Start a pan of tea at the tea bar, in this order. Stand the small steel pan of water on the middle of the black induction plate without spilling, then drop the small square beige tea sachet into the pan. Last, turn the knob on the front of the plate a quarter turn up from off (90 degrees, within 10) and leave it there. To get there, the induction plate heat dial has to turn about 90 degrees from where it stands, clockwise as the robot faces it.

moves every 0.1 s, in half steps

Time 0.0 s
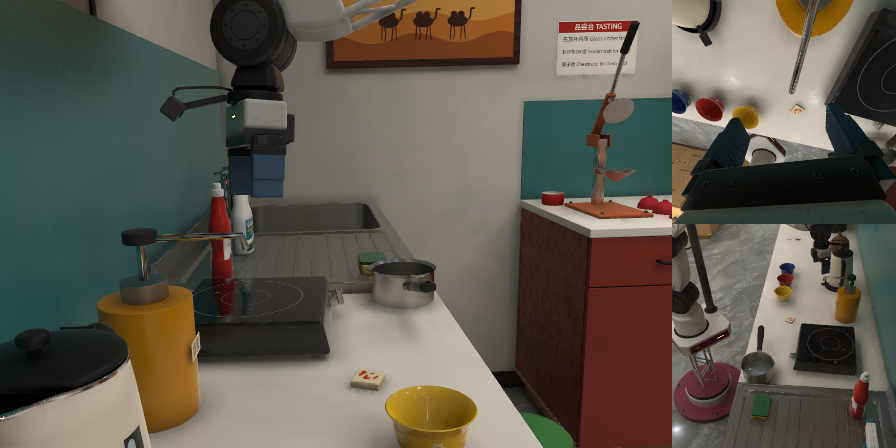C511 R474523431496599489459508591094e625424426

hold
R506504505498502501500
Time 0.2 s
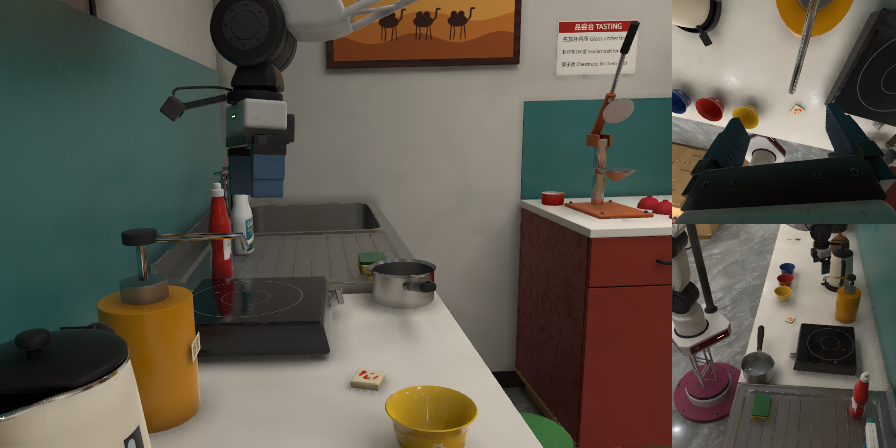C511 R474523431496599489459508591094e625424426

R513508515495504504500
R526516532487512512500
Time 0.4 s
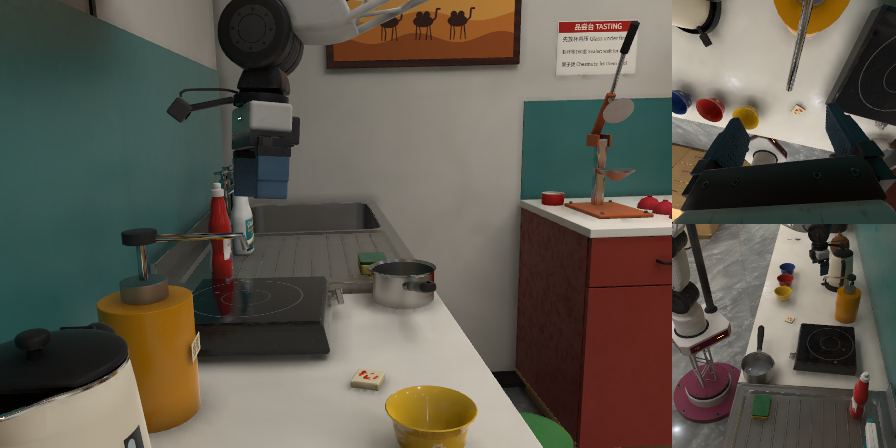C511 R476524433493599486461510591094e626423427

R541526548479520521500
R553530560473530531500
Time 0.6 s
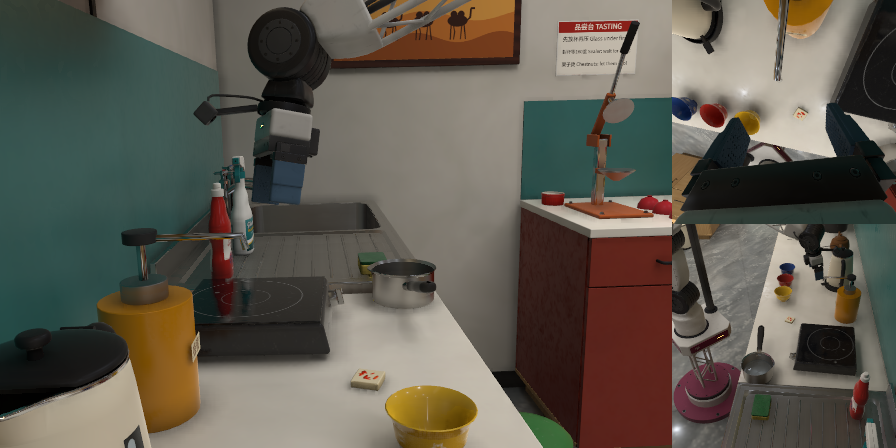C511 R481527438483596479468515593094e632422428

R555534567471538537500
R554534570474544541500
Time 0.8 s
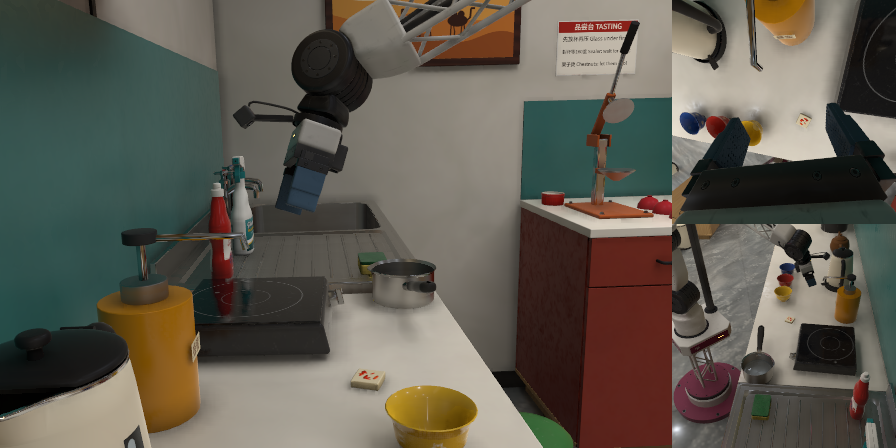C511 R487531446466590473479521595094e641421429

R551530568481550541500
R551528567488554539500
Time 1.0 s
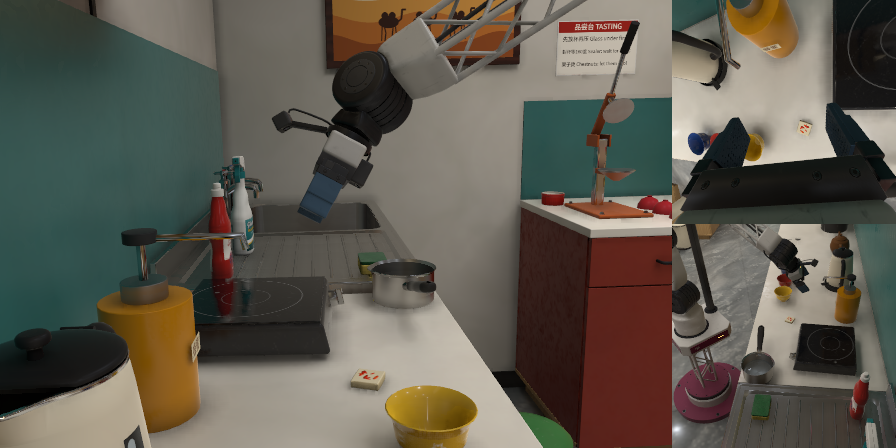C511 R492534453448582475494525597094e650421428

R551528567492556538500
R551530568497560532500
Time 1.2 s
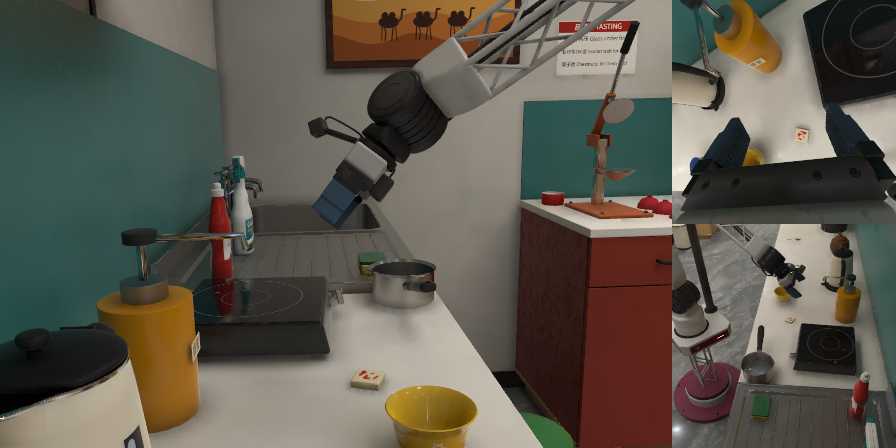C511 R497537460434574485510528595094e658421427

R552530572503564524500
R543524556504552515500
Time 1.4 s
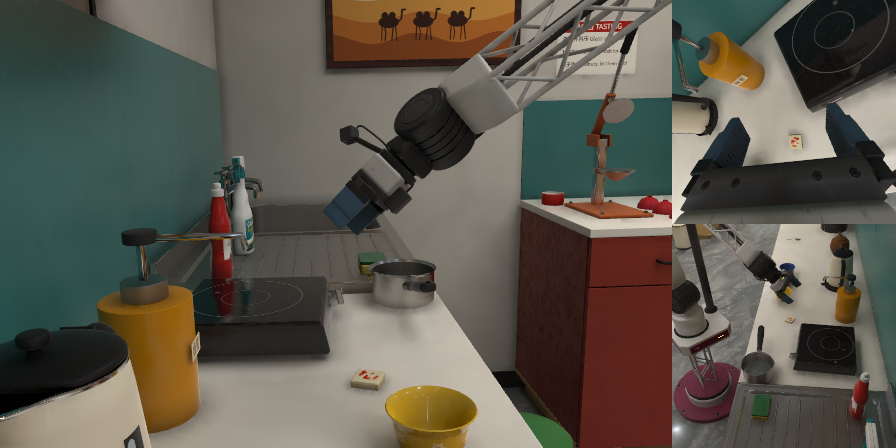C511 R503540467427569502530529591094e664422425

R527514534502532508500
R514508519503518503500
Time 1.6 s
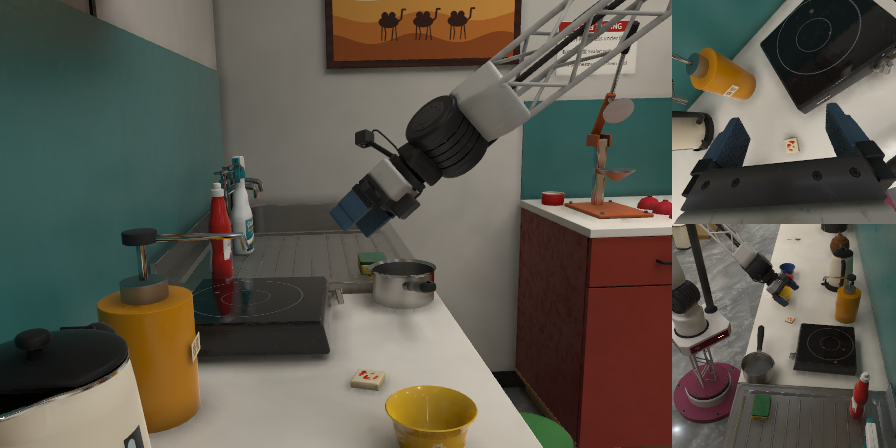C511 R505541470426567509537529588094e666423424

R510506514502514501500
R510506514502514501500
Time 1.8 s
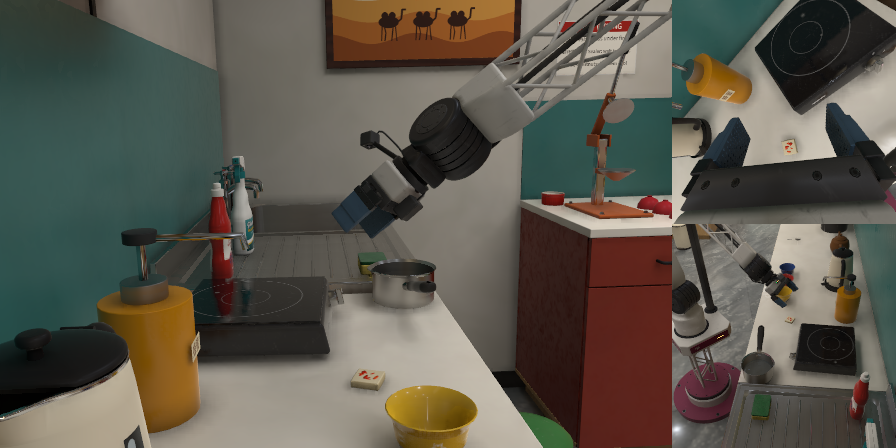C511 R506542472427567513542529586094e667422424

R511508516502514501500
R511508516502514501500
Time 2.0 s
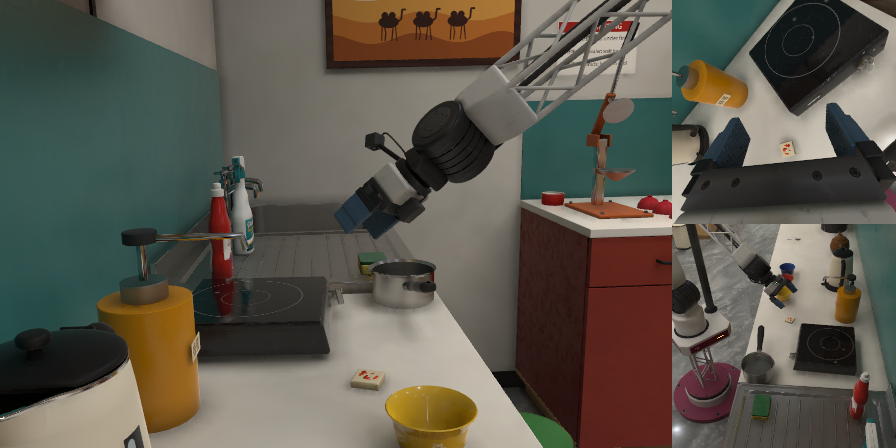C511 R507542473427566518546528584094e666421424

R513506515502514501500
R513506515500514500500
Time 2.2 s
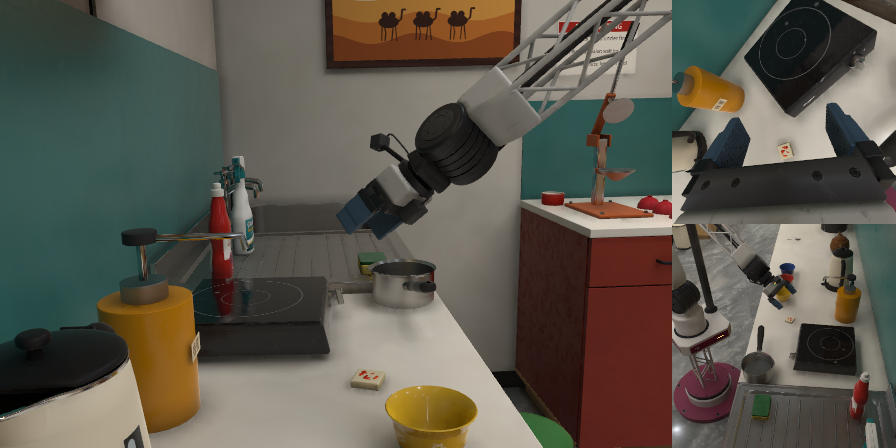C511 R509543475428565522550528582094e666419424

R511508516500514500500
R508506514502514499500
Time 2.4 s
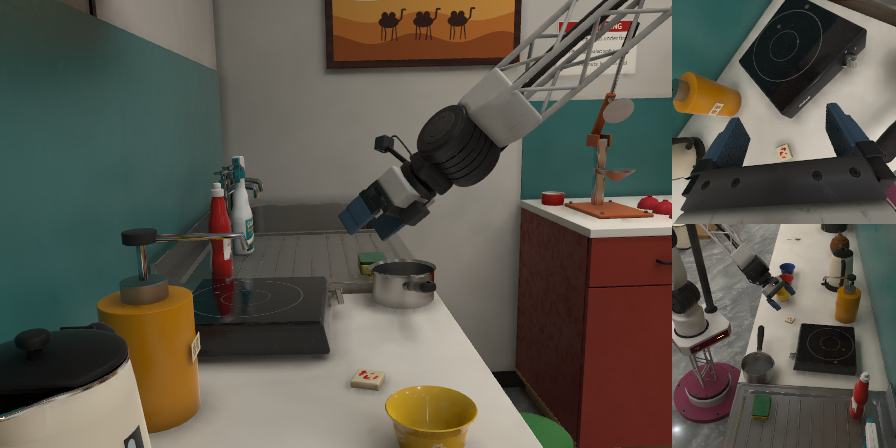C511 R510544476429565525554528579094e665417425

R510504514502512499500
R512510513501512498500
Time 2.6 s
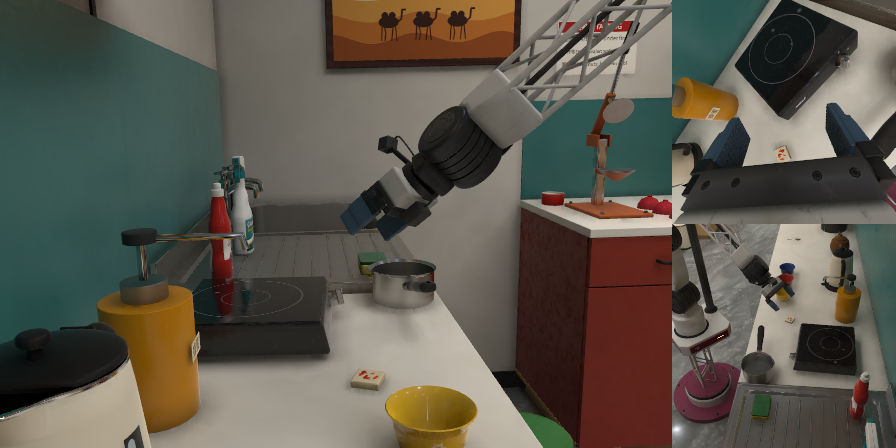C511 R511544478430565529557527577094e664415425

R510510514501512498500
R510508512501512498500
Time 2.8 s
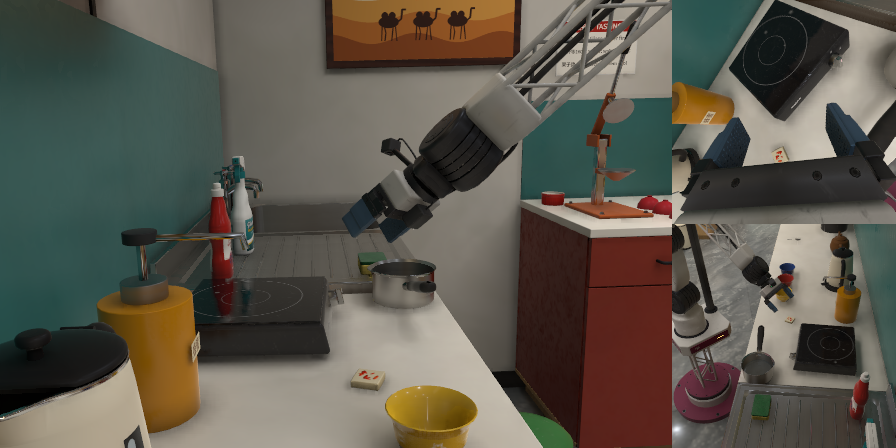C511 R512545479432566531560527575094e663415425

R512506513501512498500
R512506513501512498500
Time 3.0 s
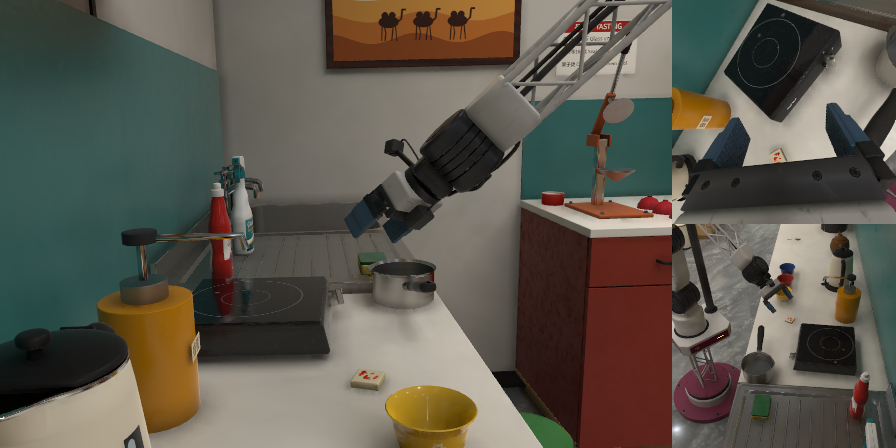C511 R514546481434566535564526572094e663415425

R510508514501512498500
R510508512501512498500
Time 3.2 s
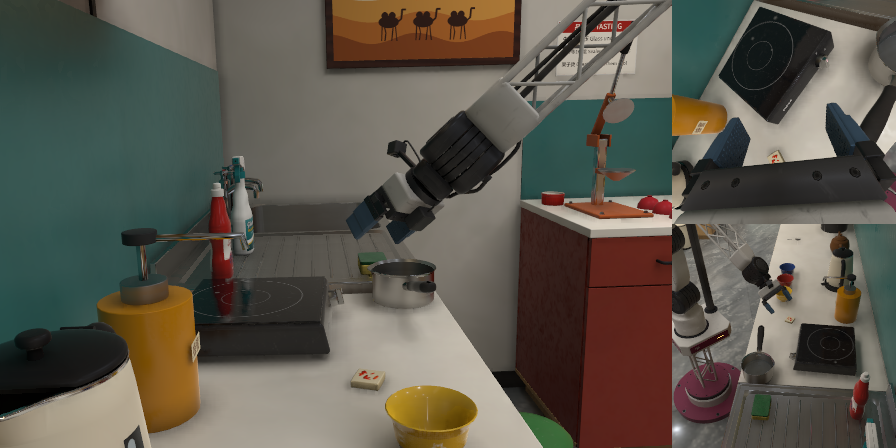C511 R514546482436567538567525570094e663415425

R512506511499510498500
R512506513499512498500
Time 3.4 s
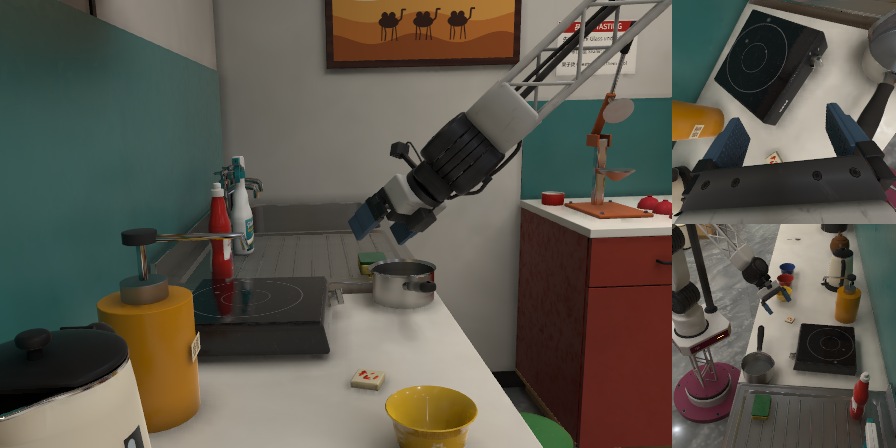C511 R516547483438567541570525567094e663415425

R519510524501520496500
R537522541501536489500
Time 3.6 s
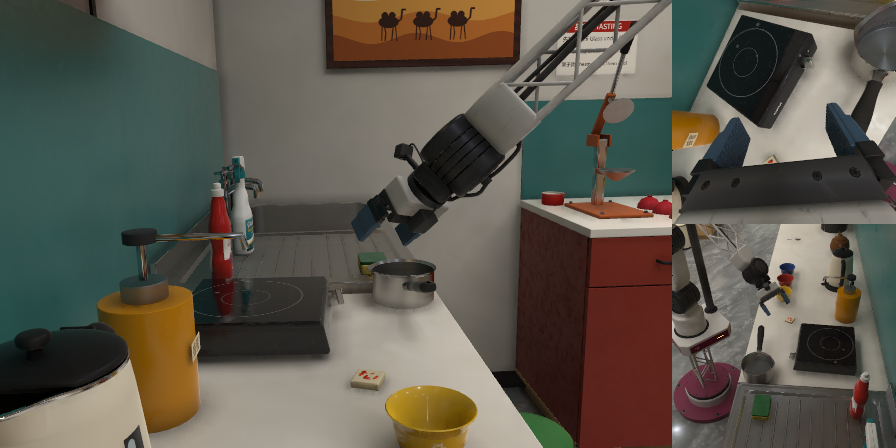C511 R518548486443568546577523560094e662415425

R554530557499548484500
R565536566497556476500
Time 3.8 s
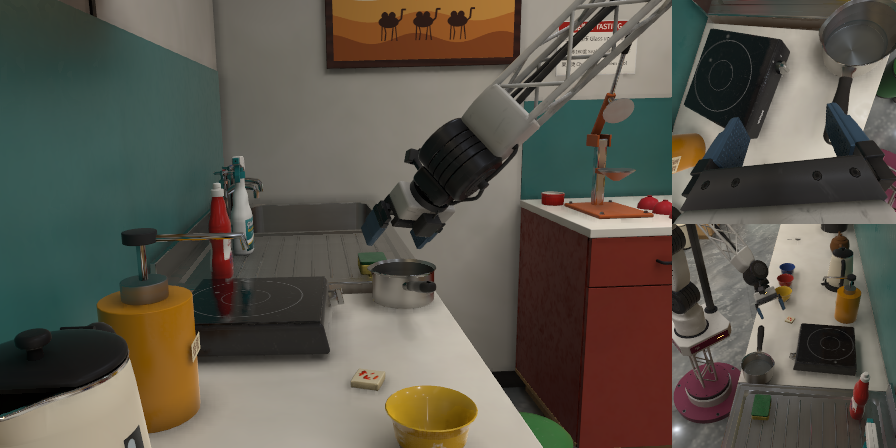C511 R525552493458572555588518545094e660415426

R571542571494558471500
R562550570492552471500
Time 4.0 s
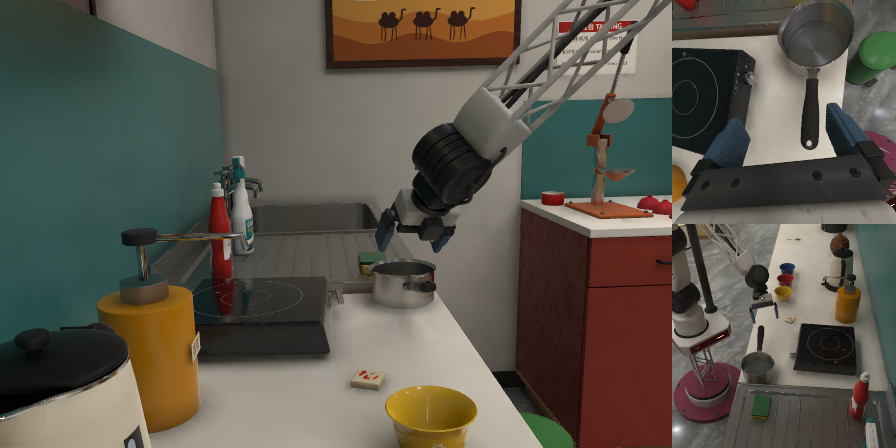C511 R532557500477577559596509525094e656415428

R546554564490542474500
R524546547493526483500
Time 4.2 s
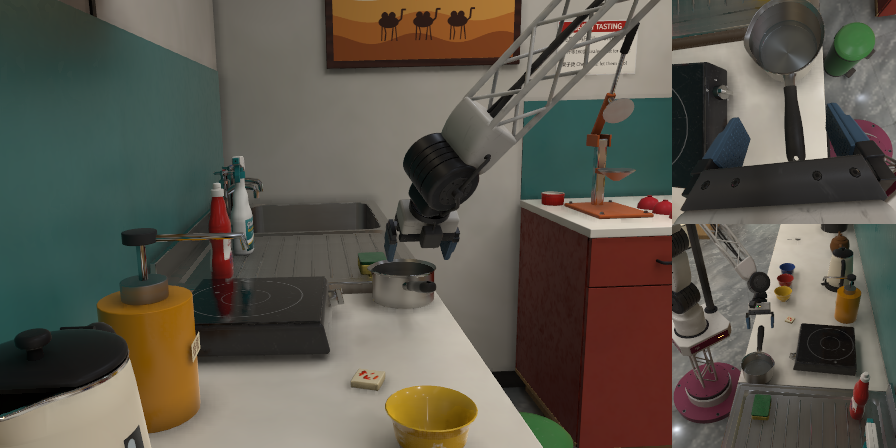C511 R536562506492581559599501512094e649416431

R506532529
R500518513
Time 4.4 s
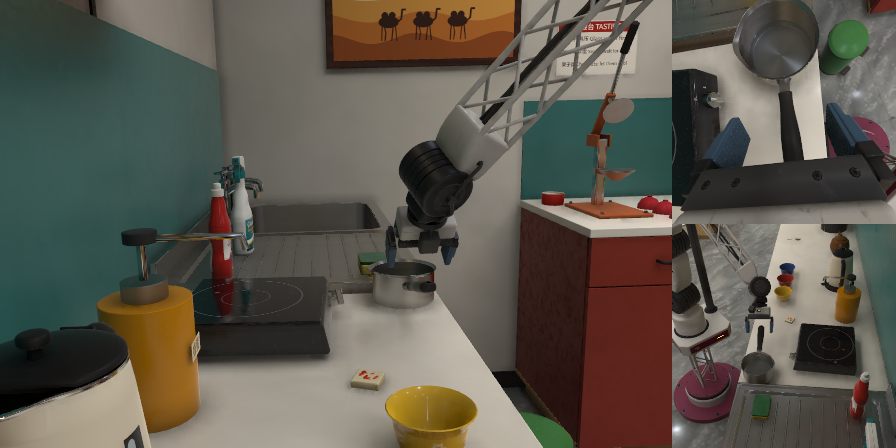C511 R536565509494581558600500510094e644417434

hold
R501500502
hold
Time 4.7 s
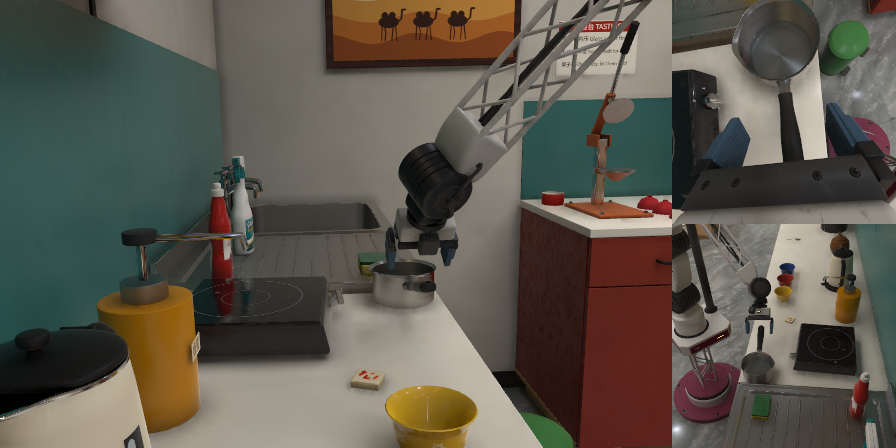C511 R537565509494581559600500510094e643417434

hold
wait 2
R500510506500500500468
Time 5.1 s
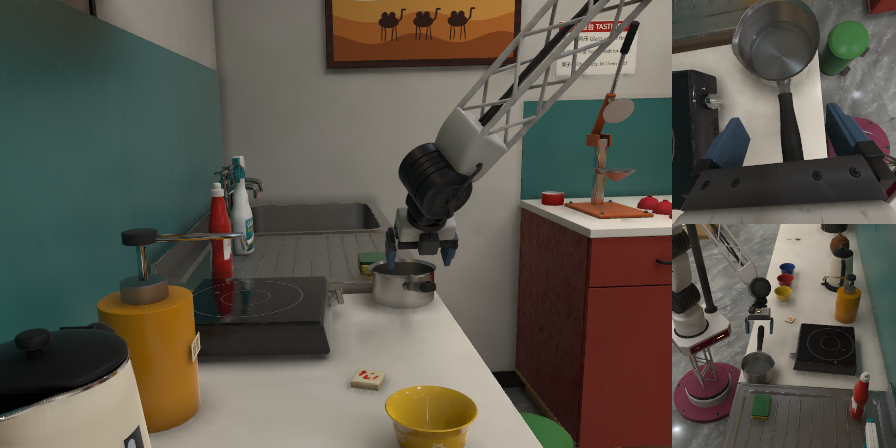C511 R537566509494581559600500510094e643417434

R500522515
R500540527
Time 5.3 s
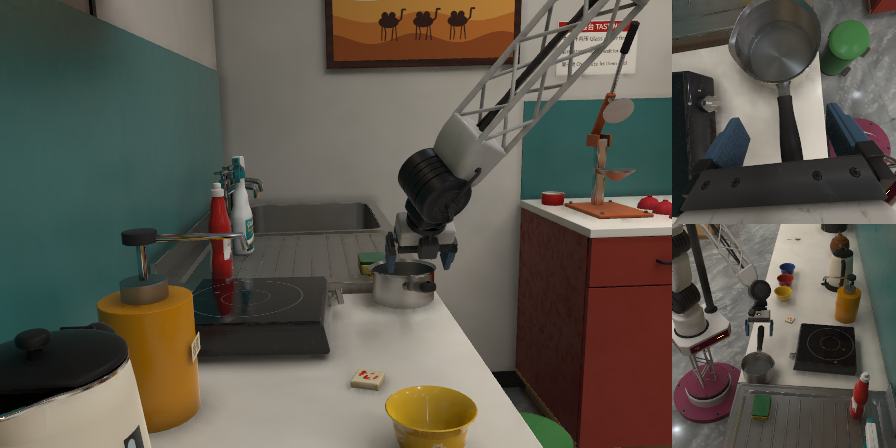C511 R537569511494581559600500510094e641418435

R499552538
R498550536
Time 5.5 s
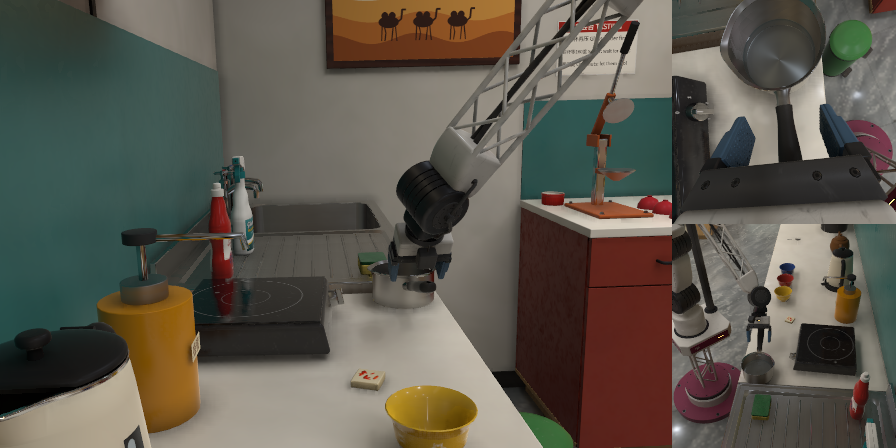C511 R536574515494581558600500510073e636419439

R498540530
R498528521
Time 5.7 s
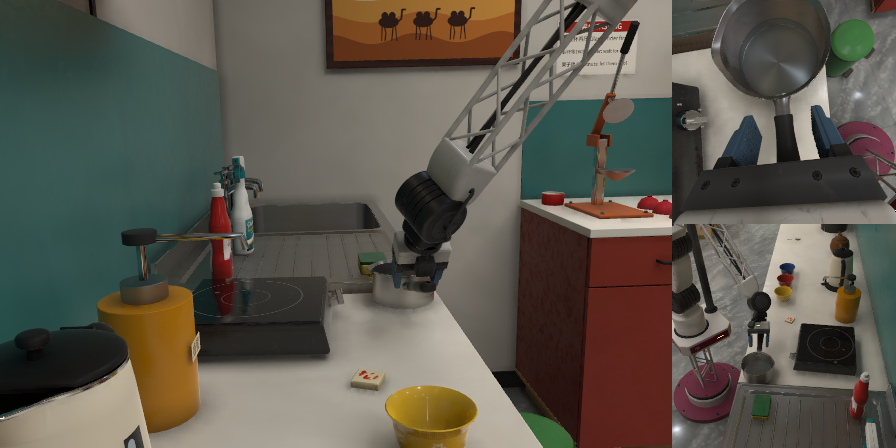C511 R536578518494581558600500510062e632420442

R498518513
hold
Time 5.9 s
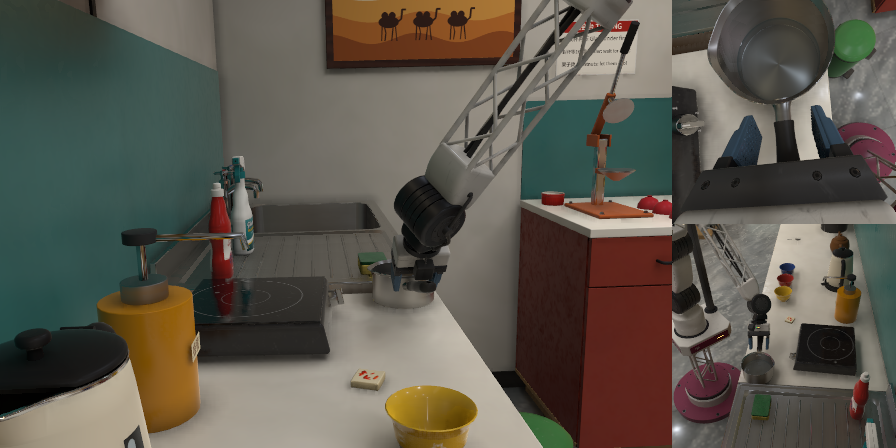C511 R536580519494581558600500510062e630421443

hold
hold
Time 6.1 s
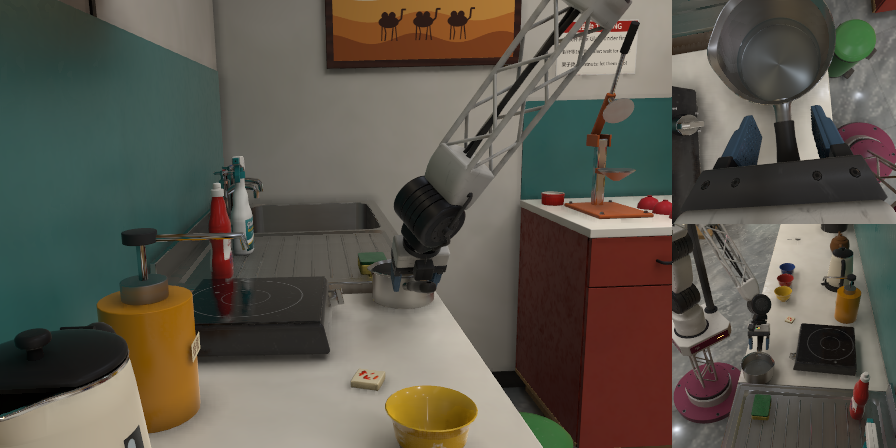C511 R536580519494581558600500510062e630421443

R500502500500500500460
R500502500500500500460
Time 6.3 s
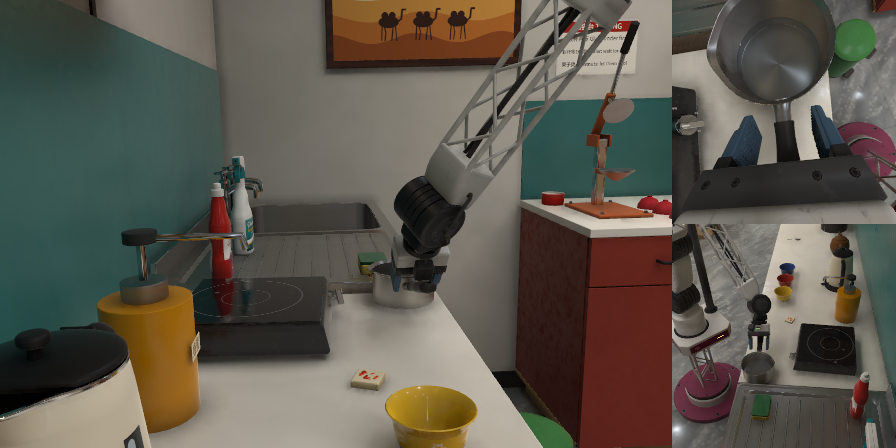C511 R536580519494581558600500510062e630421443

R500500500500500500460
hold
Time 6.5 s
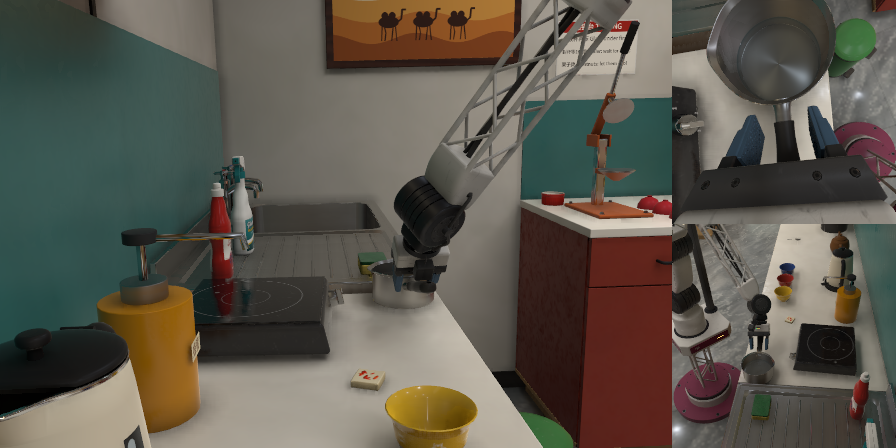C511 R536580519494581558600500510048e630421443

R500500500502500499460
R500500500502500499460
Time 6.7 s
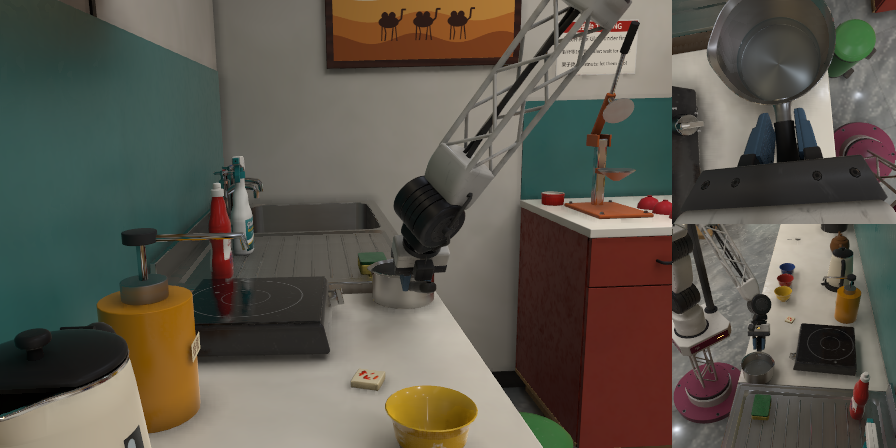C511 R536580519494581558600500510024e630421443

hold
R500500500500500500500
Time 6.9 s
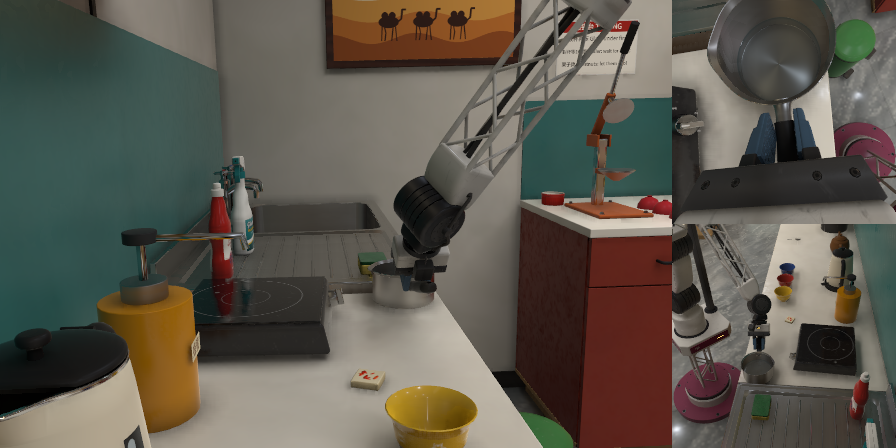C511 R536580519494581558600500510024e630421443

hold
hold
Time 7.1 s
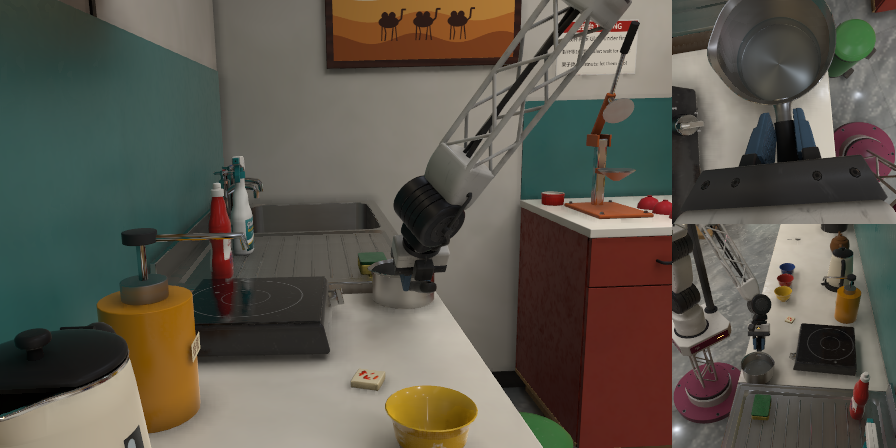C511 R536580519494581558599500510024e630421443

R500498500
R500490500
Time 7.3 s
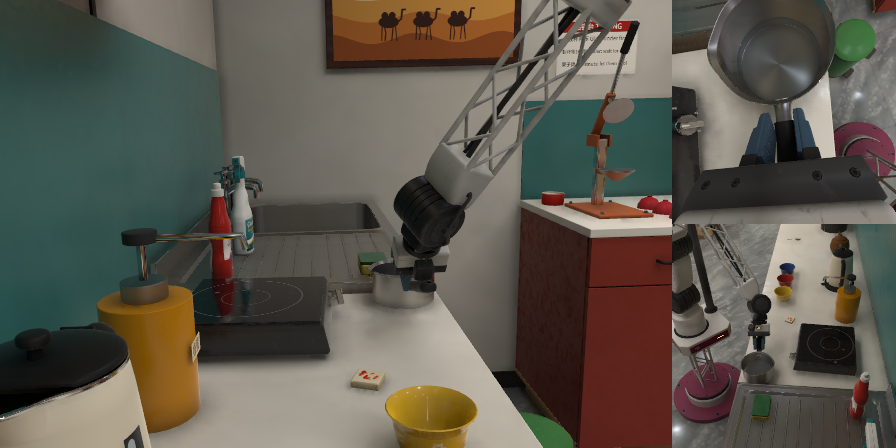C511 R536580519494581558599500510024e630421443

R500476500
R500456500
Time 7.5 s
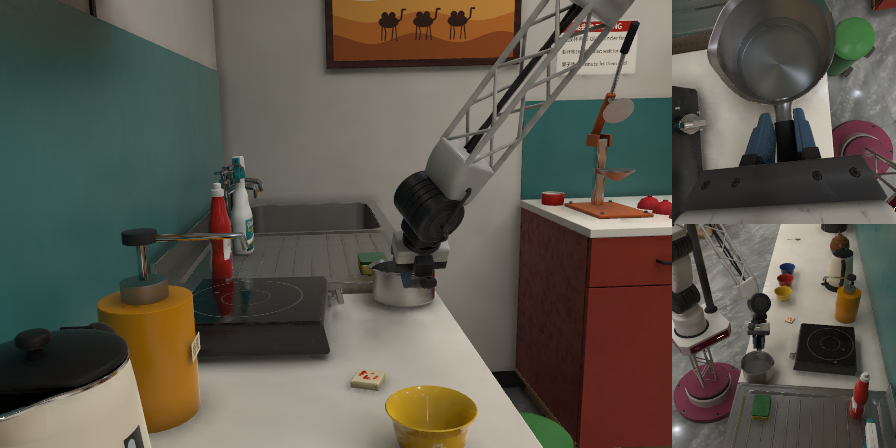C511 R536577519495582557600500510024e631420443

R496438499
R488422495
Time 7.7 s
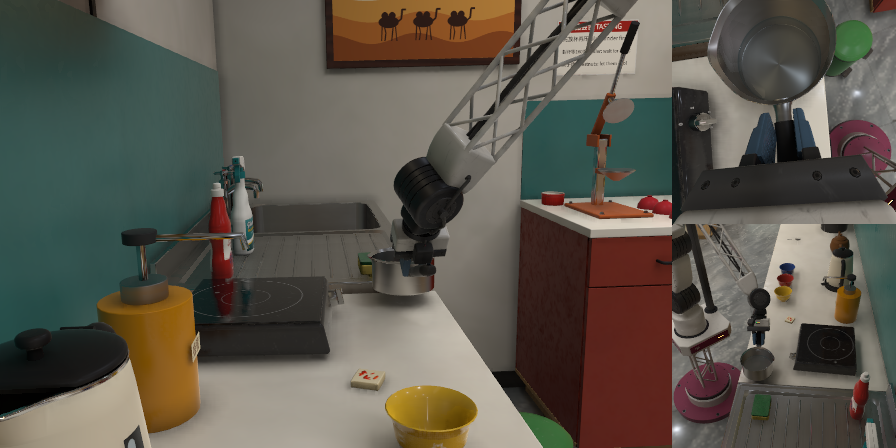C511 R536571519495582557600500510024e635419440

R483424490
R478436488
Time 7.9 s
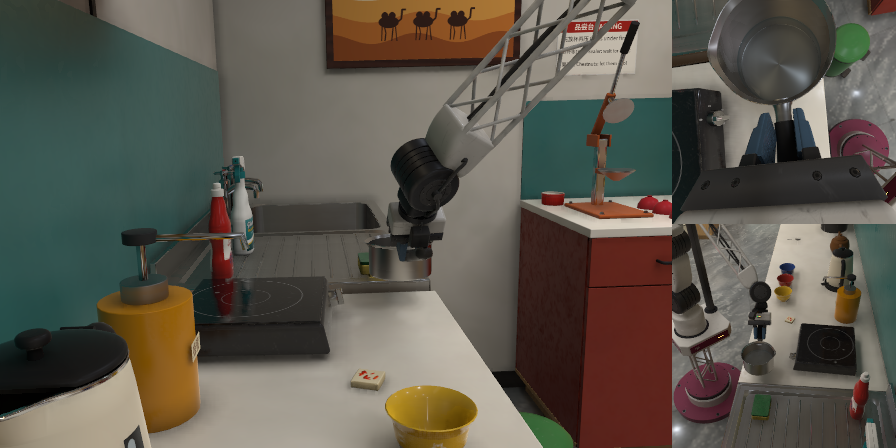C511 R534563518495582557600500510024e640418438

R478454490
R483470492
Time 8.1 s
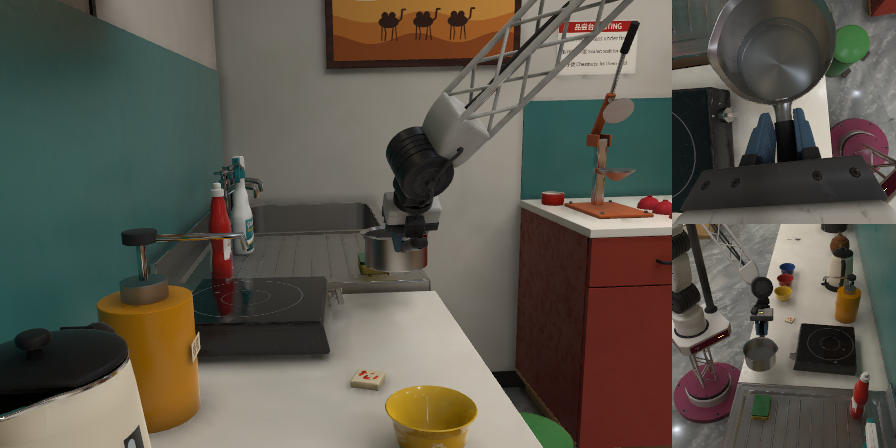C511 R531559517495582557600500510024e642418436

R491482496
hold
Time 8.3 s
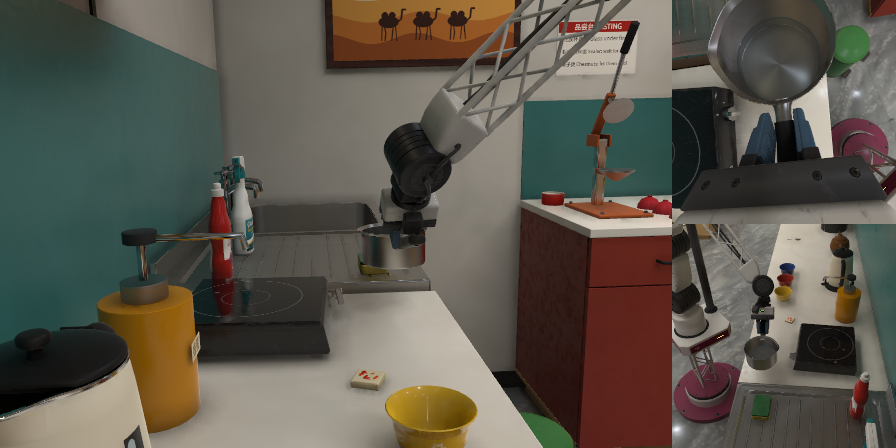C511 R531558516494582557599500510024e642417436

R500496500504500501500
hold
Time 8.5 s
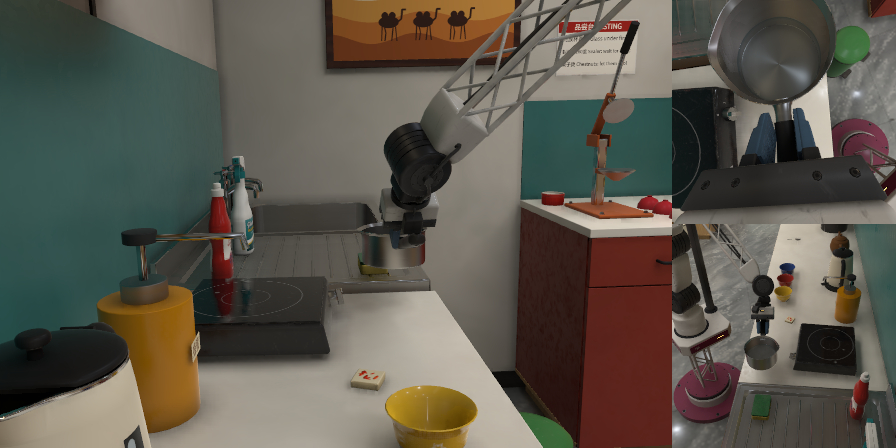C511 R531558517494582557599500510024e642417436

R500496500506500500500
hold
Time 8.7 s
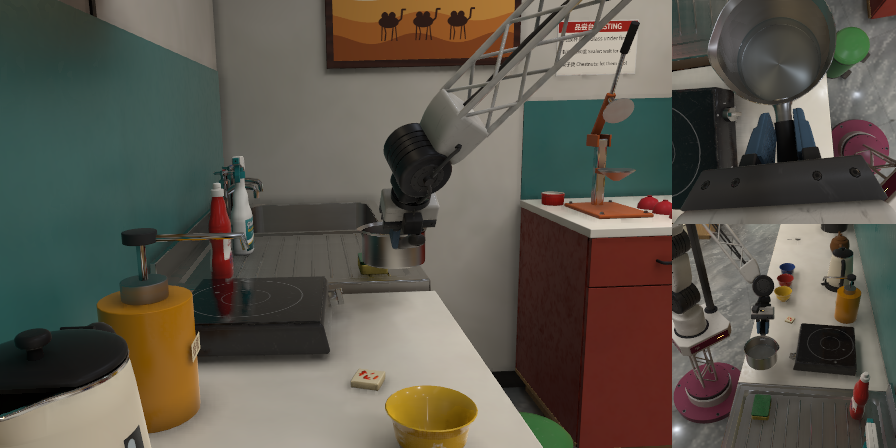C511 R531558517494581558599500510024e642417436

hold
R493496496502498501500
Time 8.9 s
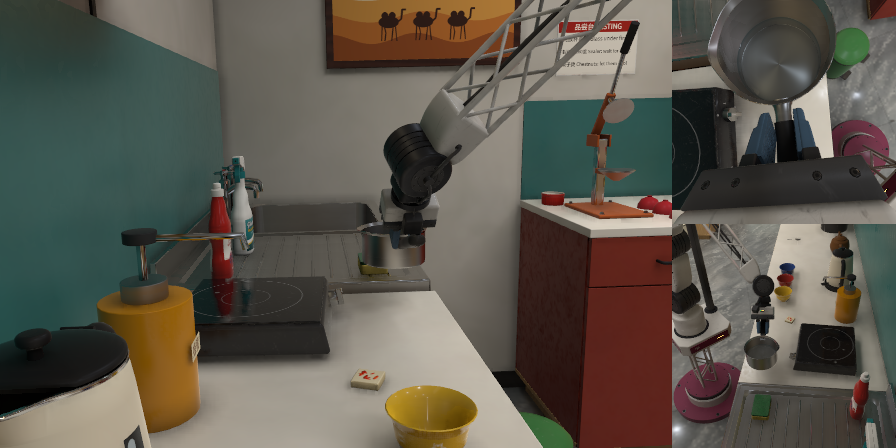C511 R530558516494581558599500510024e642417436

R485494492
R475492484500494500500
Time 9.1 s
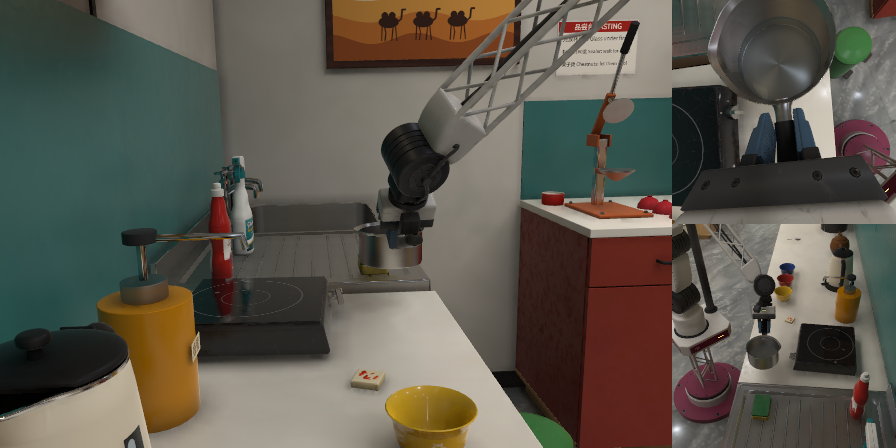C511 R528558515493582558599500511024e642418436

R463492480498490499500
R448490471498484499500
